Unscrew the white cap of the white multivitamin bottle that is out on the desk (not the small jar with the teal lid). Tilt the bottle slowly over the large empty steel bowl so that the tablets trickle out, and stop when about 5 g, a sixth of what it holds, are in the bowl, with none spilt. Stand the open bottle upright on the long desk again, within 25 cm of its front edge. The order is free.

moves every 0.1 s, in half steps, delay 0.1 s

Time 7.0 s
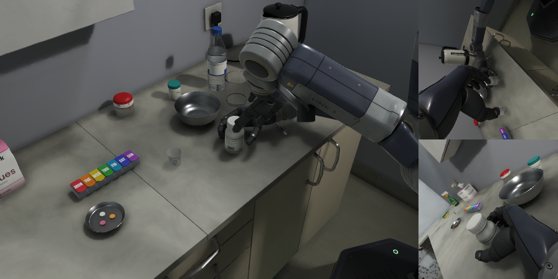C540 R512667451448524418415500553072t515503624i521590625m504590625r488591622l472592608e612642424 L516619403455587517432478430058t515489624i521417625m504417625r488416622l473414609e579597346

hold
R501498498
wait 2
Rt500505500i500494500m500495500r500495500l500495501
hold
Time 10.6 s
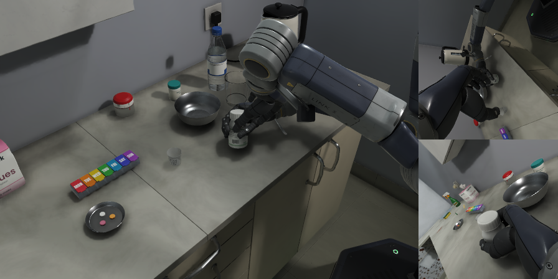C540 R511661450448524418415500553019t515529622i521562623m505565624r488571621l472570609e613641422 L516619403455587517432478430058t515489624i521417625m504417625r488416622l473414609e579597346

R492452445512478516500
R490464438514474517500
R490474441514474517500
R490480444514474517500
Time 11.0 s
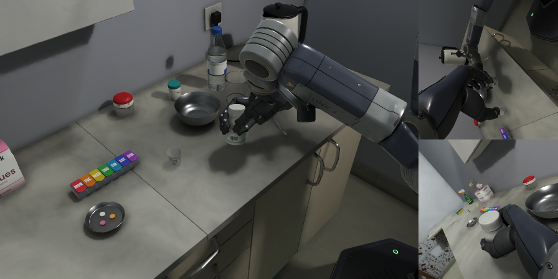C540 R510651439459527413409487539019t515529622i521562623m505563624r488570621l472570609e613641423 L516619403455587517432478430058t515489624i521417625m504417625r488416622l473414609e579597346

R490482444514474517500
R490482444515476519500
R492482442513476519500
R492482442514474517500
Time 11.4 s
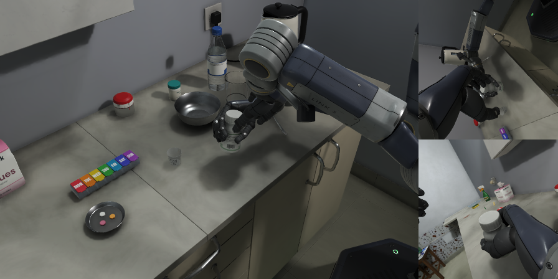C540 R507648426472532410406471518018t515529622i521562623m505563624r487570621l473570609e608641424 L516619403455587517432478430058t515489624i521417625m504417625r488416622l473414609e579597346

R490480441514474517500
R492480440514476517500
R492476442512478516500
R494474449511482512500
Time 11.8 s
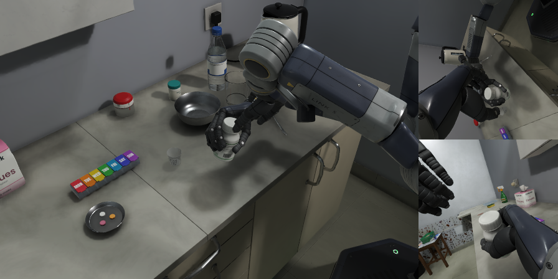C540 R506644414485539409409458497018t515529622i521562623m505563624r487570621l473570609e602639423 L516619403455587517432478430058t515489624i521417625m504417625r488416622l473414609e579597346

R496474462508488509500
R499478480505492507500
R501482493
Rt502531488r501493498l502495499 L503498500
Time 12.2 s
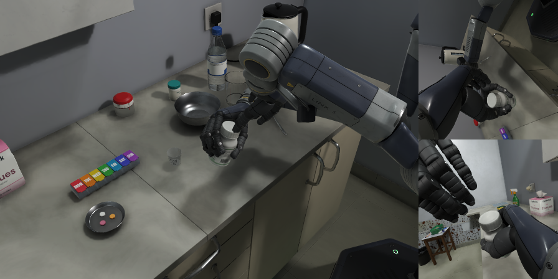C540 R504640405492544410414452484019t515529622i521562623m505563624r487570621l473570609e598637421 L516619403455587517432478430058t515489624i521417625m504417625r488416622l473414609e579597346

hold
hold
hold
hold
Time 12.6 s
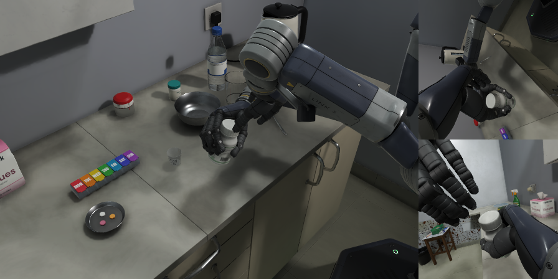C540 R504639405492544410414452484018t515529622i521562623m505563624r488569621l472569609e597637421 L516618403455587517432478430058t515489624i521417625m504417625r488416622l473414609e579597346

hold
R503504503501500498500
R503512505501502496500e494496498
R504526511501504493500
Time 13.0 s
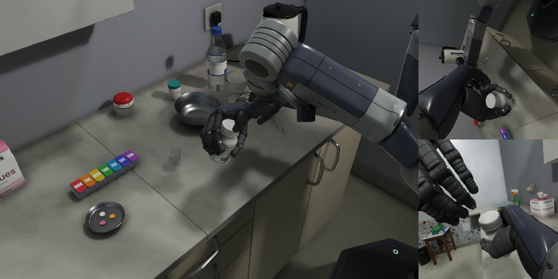C540 R504639406492544411414452484018t515529622i521562623m505563624r488569621l472569609e597637422 L516618403455587517432478430058t515489624i521417625m504417625r488416622l473414609e579597346

R504536517501508487500
R504550522501512480500
R504558522503514476500
R504564520503514476500t501524493i500488497m500494497r500495499
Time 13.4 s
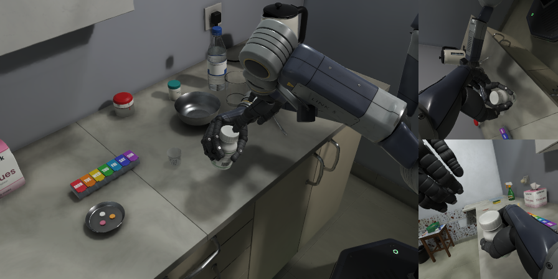C540 R505647409492545411409461489018t515529622i521562623m505563624r488569621l472569609e599638422 L516618403455587517432478430058t515489624i521417625m504417625r488416622l473414609e579597346

R504562514503512479500t500519495i500491498m499495498
R503554508503508484500
R502542504t500522493i499489497
R502530501501502498500t500521494
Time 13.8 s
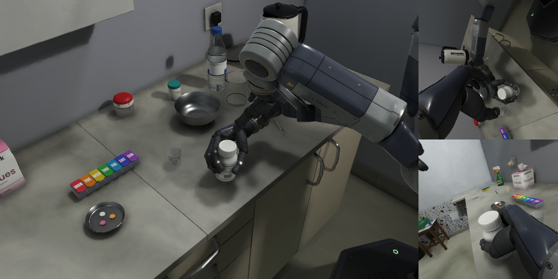C540 R505661413491548413403477497020t515527623i521562624m504563624r488569621l472569609e602639424 L516618403455587517432478430058t515489624i521417625m504417625r488416622l473414609e579597346

R503520500i500490498
R503512500t500520495r501495499
R503508500
R503504500
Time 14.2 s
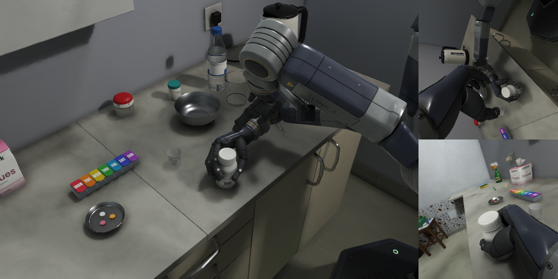C540 R505667413491548413403477497020t515527623i521562624m504563624r488568621l472568609e602639425 L516618403455587517432478430058t515489624i521417625m504417625r488416622l473414609e579597346

R503504500
Rt500523493i499489496
Rt500527491i499487495m501493497r500494498l502496500
Rt501531489i499485495m501492497
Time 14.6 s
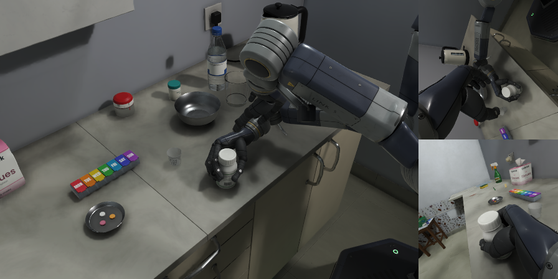C540 R505667413491548413403477498020t516527623i521561624m504563624r488568621l473568609e602639425 L516618403455587517432478430058t515489624i521417625m504417625r488416622l473414609e579597346

Rt501532488i499485495m501492496
Rt500524492i499489496m500494497r500495499
R503500497t499508498i499496499m500498499r500498500l500499500
R503498497t500499500i500501500m500501500r500501500l500501500
Rt500498500i500502500m500502500r500502500l500503500
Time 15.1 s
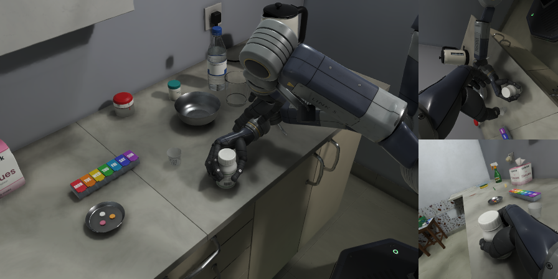C540 R505667413491548413403477498020t517527623i521561624m505562624r487568621l472568609e602639425 L516618403455587517432478430058t515489624i521417625m504417625r488416622l473414609e579597346

R503498500t500498500i500503500m500504500r500504500l500504500
R503498500t499497500i500503500m500504500r500504500l500504500
Rt499486501i500516501m500516501r500512500l501512500
Rt499477501i500525501m500522501r500519500l500519500
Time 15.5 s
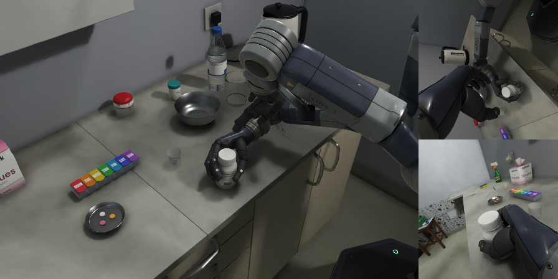C540 R505667413491549413403477497027t517524623i521565624m505566624r487572621l472572609e602639425 L516618403455587517432478430058t515489624i521417625m504417625r488416622l473414609e579597346

Rt499483501i500521501r500515500l500516499
Rt499492500m499511500r500508500
Rl501502499
Rl500503499
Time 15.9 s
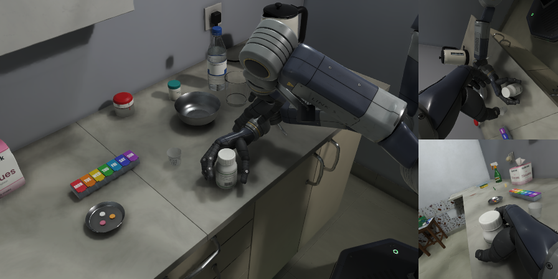C540 R505667413491548413403477497069t515504624i522589625m504588625r487589621l473588609e602639425 L516618403455587517432478430058t515489624i521417625m504417625r488416622l473414609e579597346

hold
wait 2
R503498503497500497500
R503498505494500495500
R503498508487500491500
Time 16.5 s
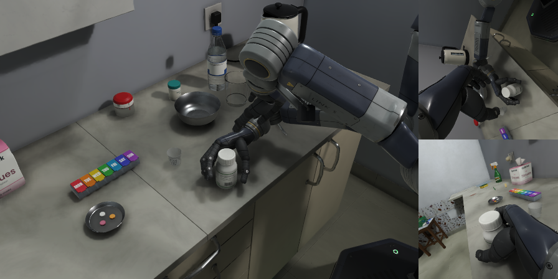C540 R505667413491548413402478498070t515505624i522589625m504589625r487589621l473590609e602639425 L516618403455587517432478430058t515489624i521417625m504417625r488416622l473414609e579597346

R504496511481500486500
R502496513478500483500e474492499
R504498511478500483500e473490500
R504498511478500483500
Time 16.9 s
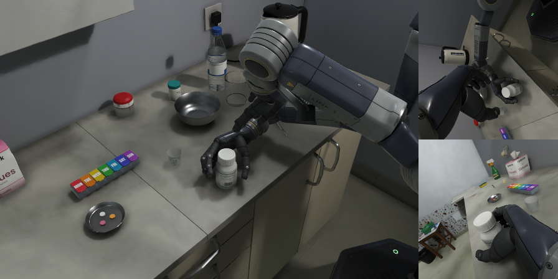C540 R505666416495537407401487500070t515505624i522589625m504589625r487589621l473590609e598638425 L516619403455587517432478430058t515489624i521417625m504417625r488416622l473414609e579597346

R504496511479500484500
R505498510485500490500
R505498507491500495500
R503498503497500497500
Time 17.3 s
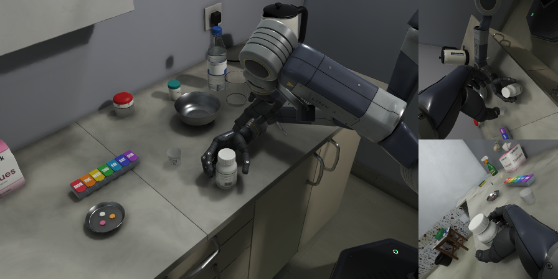C540 R506666418499523403400498501070t515505624i522589625m504589625r487589621l473590609e594637427 L516618403455587517432478430058t515489624i521417625m504417625r488416622l473414609e579597346

R503498500
R501498498500500500500
hold
hold
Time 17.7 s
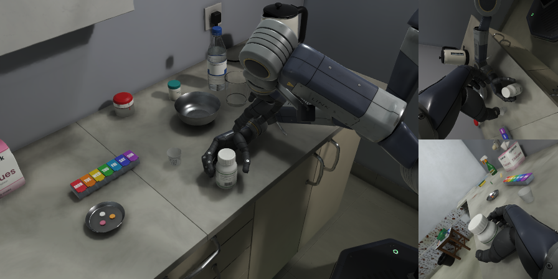C540 R506666418499521402400500501070t515505624i522589625m504589625r487589621l473590609e594637427 L516618403455587517432478430058t515489624i521417625m504417625r488416622l473414609e579597346

R503498500t500506500i499495500m500496500r500495500l500497500
R502498501t500507500m500495500l500496500
Rt500507500i500495500m500495500r500495500l499497500
Rt500506500i500495500m500495500r500495500l499501499
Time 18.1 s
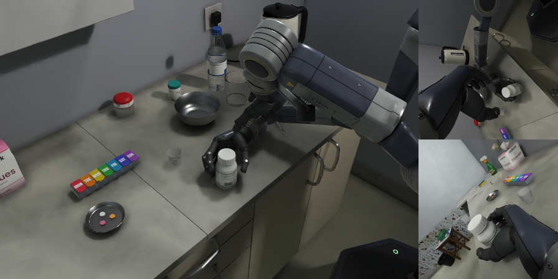C540 R506666419499521402400500501061t515510624i521585625m504586625r487585621l474584611e594637427 L516618403455587517432478430058t515489624i521417625m504417625r488416622l473414609e579597346

Rt500505500i500495500m500495500r500495500l499503498
Rt500504500i500495500m500495500r500495500l499503498
Rt500504500i500495500m500495500r500495500l499508498
Ri500495500m500495500r500495500
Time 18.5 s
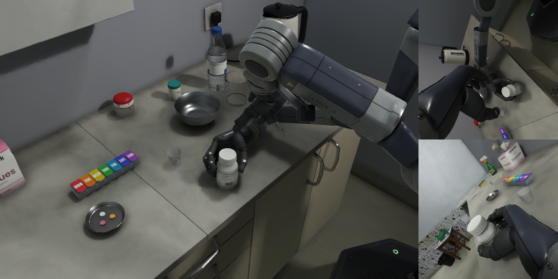C540 R506666419499521402400500501049t515515624i521579625m504580625r487579621l473582611e594637427 L516618403455587517432478430058t515489624i521417625m504417625r488416622l473414609e579597346

Rt500499500i500495500m500495500r500495500
Ri500499500m501500500r500501500
Rt501516498i500494499m500497499r500499500
Rt503534492i500487497m500494498r500496500l500499500
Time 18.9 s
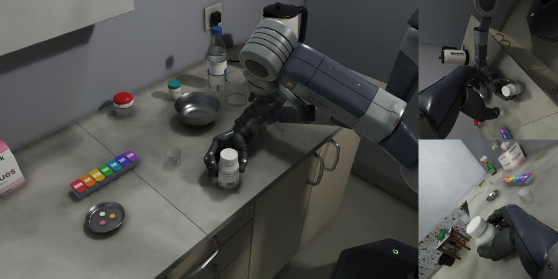C540 R506666419499521402400500501048t515514624i521575625m504577626r487577621l472590609e594637427 L516618403455587517432478430058t515489624i521417625m504417625r488416622l473414609e579597346

Rt504543486i499480495m500488497r500494499l500498501
Rt503540486i499479494m501487496
Rt502540486i499477494m501485496r501493499l500498501
R503492500
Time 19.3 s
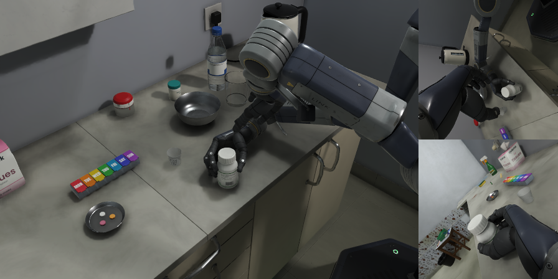C540 R506666419499521402400500501042t517519624i520575625m504577625r487576621l472588609e594637427 L516618403455587517432478430058t515489624i521417625m504417625r488416622l473414609e579597346

R503480500l501500500
R503464497503498505500l500501500
R502452494505496512500
R499444489509492521500
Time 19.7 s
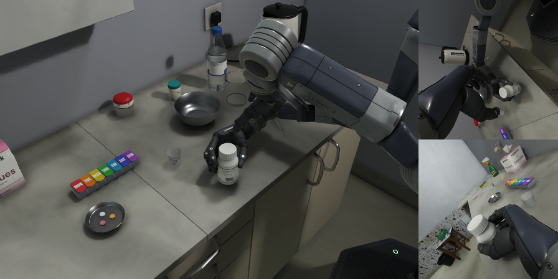C540 R506660419499522403400497500042t516519624i520575625m504576625r487576622l472588610e594637426 L516618403455587517432478430058t515489624i521417625m504417625r488416622l473414609e579597346

R499444483512488526500
R498448477515488529500
R500454473515488529500
R499456467513488530500t501541485m500487497
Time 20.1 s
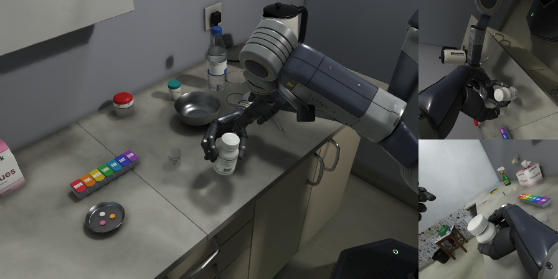C540 R505650415502532405403478491042t516519624i520575625m504576625r487576622l472588610e593636425 L516619403455587517432478430058t515489624i521417625m504417625r488416622l473414609e579597346

R499458465512490529500
R498460469510490525500
R500462476510492519500
R501470487507496514500
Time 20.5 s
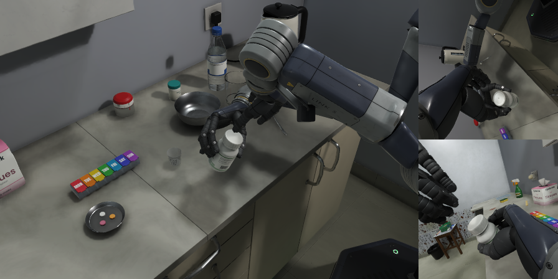C540 R504641408502541409410461481042t516519624i520575625m503576625r487576622l472588610e592635423 L516618403455587517432478430058t515489624i521417625m504417625r488416622l473414609e579597346

R502478494503496508500t500540485e489492491
R504488498
R503494500
hold
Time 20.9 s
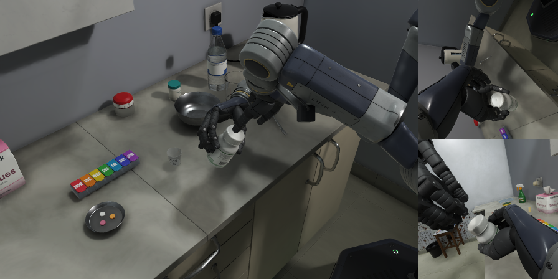C540 R504638407502543410413457477042t516519624i520575625m503576625r487576622l472588610e591634422 L516619403455587517432478430058t515489624i521417625m504417625r488416622l473414609e579597346

hold
hold
hold
L499504502498500499500
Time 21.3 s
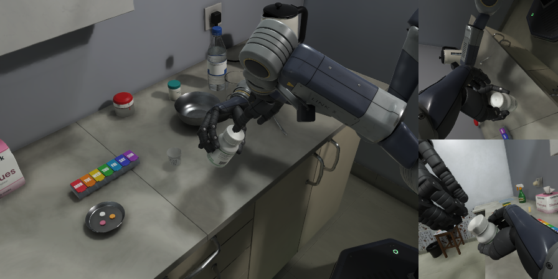C540 R504638407502543410413457478042t516519624i520575625m503576625r487576622l472588610e591634422 L516618403455587517432478430058t515489624i521417625m504417625r488416622l473414609e579597346

L492512503498500496500
Rt499540485i501478495m501487496 L482524508497500495500
L480532511497500495500
L484530510497498497500
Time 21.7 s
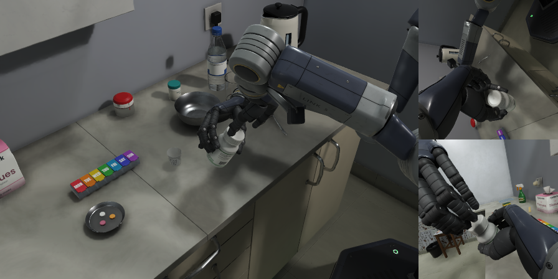C540 R504638407502543410413457478042t515519624i521574625m504576625r487576622l472588610e591634422 L513623405458589516431479431058t515489624i521417625m504417625r488416622l473414609e578594349

L490526505
L494516500
L498508499
hold
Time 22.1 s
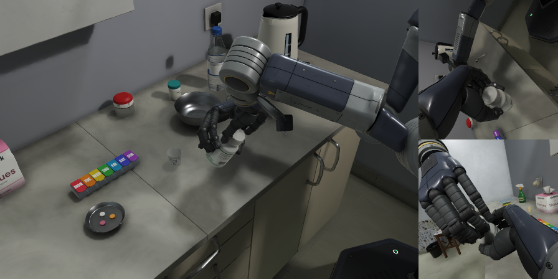C540 R504638407502543410413457478042t513518624i522574625m504576625r488577622l472588610e591634422 L510628406458590514431479430058t515489624i521417625m504417625r488416622l473414609e577592352

hold
Rt503541485i499480495 L503498500
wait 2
Lt500495500i500504500m500504500r500504500l500504500
Li500505500m500505500r500505500l500505500
Lt500495500i500505500m500505500r500505500
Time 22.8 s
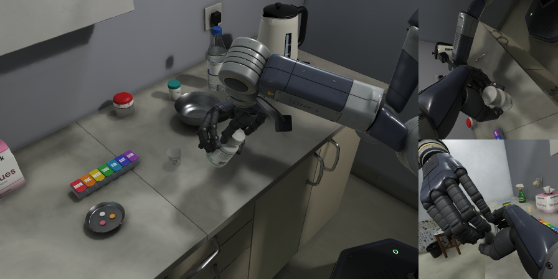C540 R504638407502543410413457478042t514518624i522574625m504576625r488577622l472588610e591634422 L510628406458590514431479430056t515488624i521417625m504418625r488417622l473415609e577592352

Lt500496500i500505500m500505500r500505500l500504500
Lt500496500i500505500m500505500r500505500l500505500
Li500505500m500505500r500505500
Rt504541485 Lt500497500i500505500m500505500r500505500l500504500
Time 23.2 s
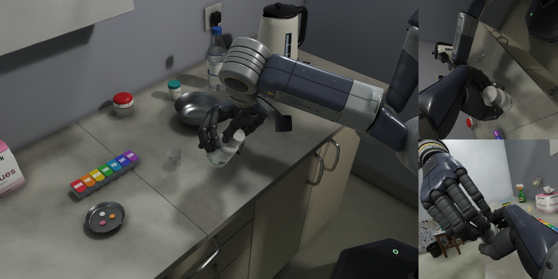C540 R504638407502543410413457478042t514518624i522574625m504576625r488577622l472588610e591634422 L510628406458590514431479430044t515482624i521424625m504424625r488423622l473422609e577592352

Lt500496500i500499500m500505500r500505500l500505500
Lt499500500i500499500m500500499r500505500
Lt501486497i500509498m500504498r500505500l500505500
Lt502471492i499517496m500508497r500503500
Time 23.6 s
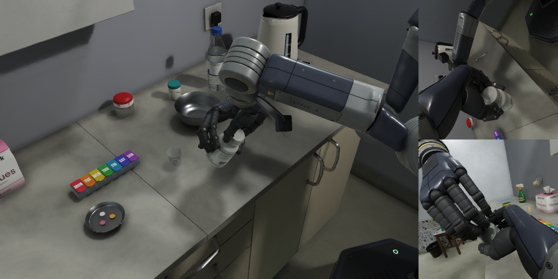C540 R504638407502543410412457478042t515518624i522574625m504576625r488577622l472588610e591634422 L510628406458590514431479430040t515481624i521425626m504427626r488429622l473427609e577592352

Lt503471492i499517496m500509498
Li499517496m500510498r500501500l500502500
Lt503473492
Lt503469489i499520495m501512496r500501500
Lt504465487i499522494m501513496
Lt505462484i499524493m501514495
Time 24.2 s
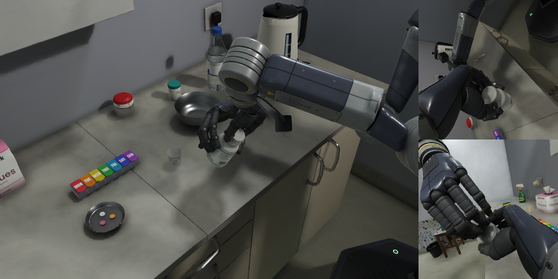C540 R504638407502543410413457477042t515518624i522574625m504576625r488576622l472588610e591634422 L510628406458590514431479430035t515477624i521427625m504427625r488433622l472432609e577592352

Lt505462485
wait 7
R503498497499504502500 L504498498507488498500
R503498497499506502500 L504498498514472496500
R503500497496508502500 L506498500522456493500
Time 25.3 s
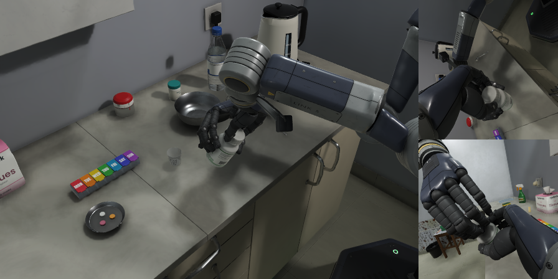C540 R504638407501543410412457478042t515518624i522574625m504576625r488577622l472588610e591634422 L509628406458590514434480428035t514477624i521427625m504427625r488433622l472432609e578593351

R504500498495512503500t504541485r500493498 L504498501528442490500
R504500498495514503500 L503498500533430489500
R504498498493514502500 L503498500536422489500
R504500498493516502500 L504498498537420487500e554580478
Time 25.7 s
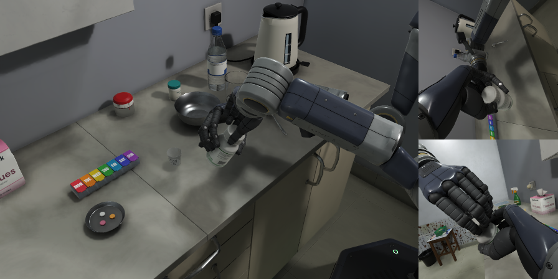C540 R504638407494540408412455486042t516518624i522574625m504576625r487576621l472588610e596636421 L510628406458590514468500405035t515477624i521427625m504427625r488433622l472432609e584608345

R504500498493516502500 L503498500539420486500
R504500501493516502500 L503500500539420486500
R504498501493514502500 L503498500537418487500
R504498501495514503500 L503498500537418487500
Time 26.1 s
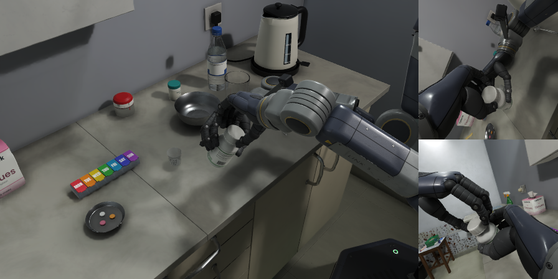C540 R504638407483534408412453499042t516519624i522574625m504576625r487576621l472588610e603638419 L510628406458590515528528408035t515477624i521427625m503428625r488433622l472432609e596624343

R504498501493516505500 L502498501537418487500
R503500500493516505500 L503500500537418487500
R503500500493514502500 L503500500537420487500
R503498500493514502500 L500500500536420486500
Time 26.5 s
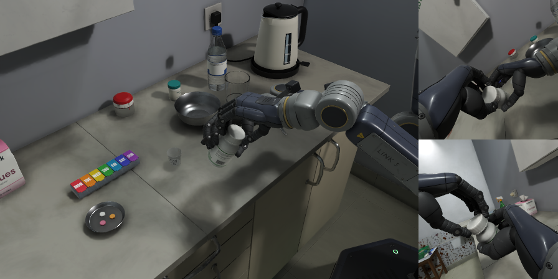C540 R504638407472529409413452511042t517518624i522574625m504576625r487575621l472588610e609639418 L510627406458589515576544453035t516477624i521427625m503428625r488433622l472432609e607633350

R503498500495514503500 L500500500537418485500
R503498500495514503500t500541484i499479494m501488497 L501500498537416485500
R504498498493516502500 L503500500537418485500
R504498498492516503500 L503500500536418486500
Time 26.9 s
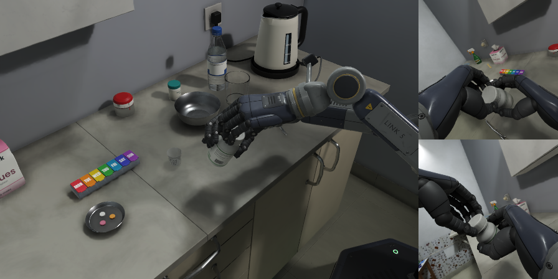C540 R504638407462524411416451523042t517518624i522574625m504576625r487575621l472588610e615639416 L510627406458589515590540517035t516477624i521427625m503428625r488433622l472432609e609633362

R504498498493514505500 L501500498536418486500
R504498498495514503500 L501498498537418485500
R504498498493514502500 L503498497539418486500
R504498498492514503500 L503498497539418486500
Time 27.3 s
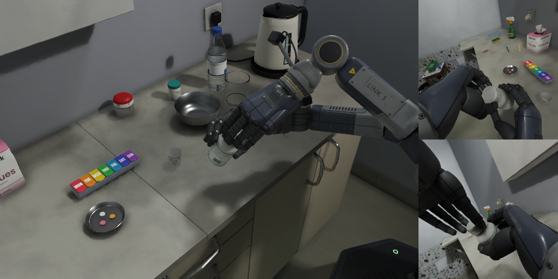C540 R504638407451519415420451535042t516518624i521574625m504576625r487576621l472588610e619637412 L509627406458589515564518575035t516477624i521427625m503428625r488433622l472432609e604623376

R504498498492514503500 L503498497539420486500
R504498498493514502500 L503498497537420487500
R504500498495514503500 L505496497536422486500
R503500500496510502500 L507492495529436488500
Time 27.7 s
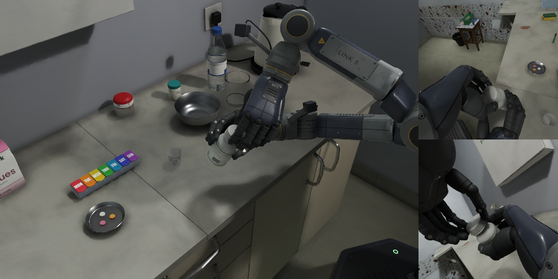C540 R504637407442513420426452546042t515518624i521574625m505576625r487576621l472588610e622634405 L509627406458589515509488599035t516477624i521427625m503428625r488433622l472432609e596605387

R504500498497508500500 L507492495521454491500t502462484m501513496
R504498498497504500500 L505494497511476496500
hold
hold
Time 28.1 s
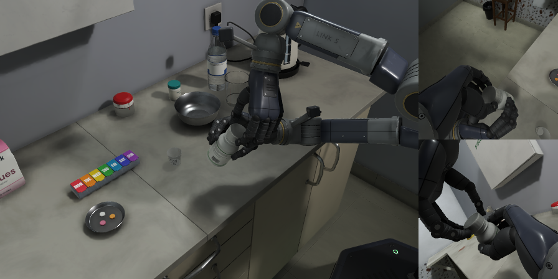C540 R504638408436510424429453553042t515518624i521574625m505576625r487576621l472588610e622631402 L510626406458590514472473592035t516477624i521427625m503428625r488434622l472432609e591591389

hold
hold
L505494497
L508486497
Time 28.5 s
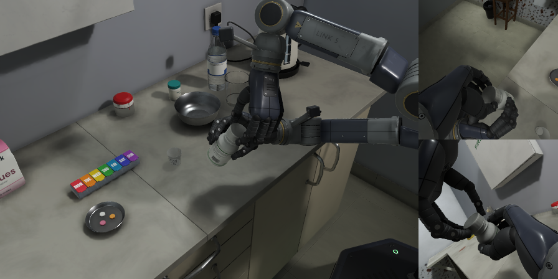C540 R504638408436510423429453552042t515518624i521574625m505576625r487576621l472588610e622631402 L510626406458590514472472592035t516477624i521427625m503428625r488434622l472432609e591591389

L515474495497504500500
R503498500 L517464493496508499500
R501498508503500500500 L506462490491518498500
R499498520504502498500 L492468485484528497500
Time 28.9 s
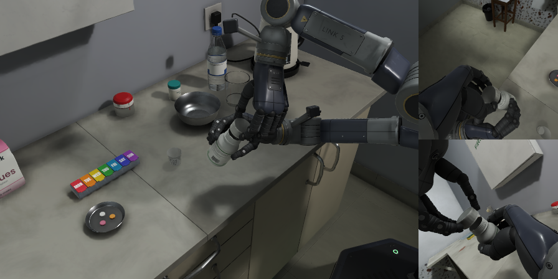C540 R504638408436510423429453552042t515518624i521574625m505576625r487576621l472588610e622631402 L512621405459590514475474593035t515477624i521427625m503427625r488433622l472432609e592592389

R498498533508504497500 L475490486483536496500
R496498544511504494500 L464512493481538494500
R493498560515506492500 L464526495481540494500
R494496571519508490500 L469530497483540496500
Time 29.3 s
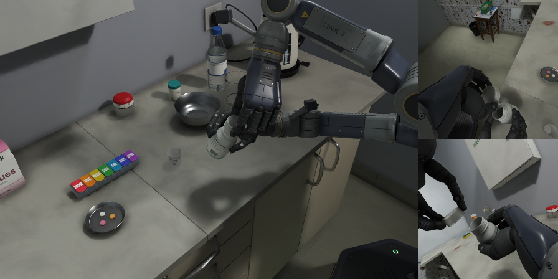C540 R503638415435516426429452551042t515518624i521574625m505576625r487576621l472588610e621633405 L508619403466593512499487599035t515477624i521427625m503427625r488433622l472432609e590591388

R493496581523508488500 L476534497484540494500
R490496584527510487500 L481534497484540494500
R490496584530512487500 L486536498486542495500
R492496583530512487500 L489536498487542494500
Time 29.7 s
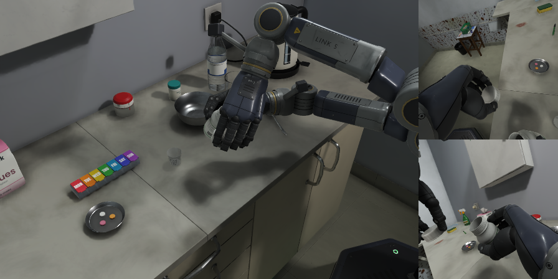C540 R500638432433535434427450547042t515518624i521574625m505576625r487576621l472588610e619639414 L502626402474596509529499596035t515477624i521427625m503427625r488433622l472432609e590594385

R490498581529512485500 L491536498487540494500t502463485m502514496
R490498579529512485500 L494536498488540492500
R491500577532512485500 L496538499490542494500
R491500577532512485500e444488504 L497540500491542492500
